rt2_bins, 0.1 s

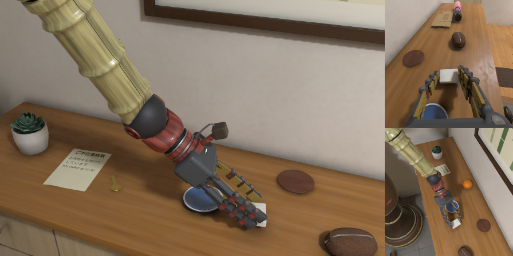R 735 45 45, 63 -38 -67, -51 -86 0, 54. Camera 395 -446 583, 34 78 -52, 92 -39 0

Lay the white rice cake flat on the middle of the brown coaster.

0 136 135 140 128 127 135 151
